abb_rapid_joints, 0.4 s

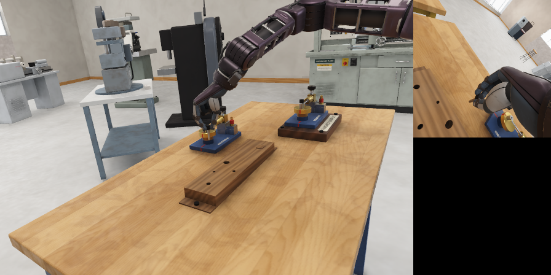R joints 105 35 -119 88 67 -53 71, 620 -151 141, 0 0 -100, 100 -10 0, 7, tips 13 29 105, 20 48 105, 5 49 105, -8 33 49, -18 34 44. Torso joints 680. Camera 504 569 379, 16 -92 -35, -99 -13 -10
MoveAbsJ [105.4,34.6,-119.4,87.7,67.1,-52.7,71.1], vmax, fine, tool0;
g_MoveTo 6.6;
Set_thumb [12.6,29.3,104.5];
Set_index [19.6,47.9,105.0];
Set_middle [5.3,49.2,105.0];
Set_ring [-8.4,33.3,48.7];
Set_little [-17.8,33.6,43.8];
Set_torso [680.3];

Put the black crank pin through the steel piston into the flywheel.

MoveAbsJ [104.4,42.9,-119.8,77.9,78.0,-43.4,45.8], vmax, fine, tool0;
g_MoveTo 0.0;
Set_thumb [13.6,43.3,99.5];
Set_index [18.7,40.8,103.0];
Set_middle [4.3,42.2,102.0];
Set_ring [-8.4,34.3,47.7];
Set_little [-17.5,33.8,43.4];
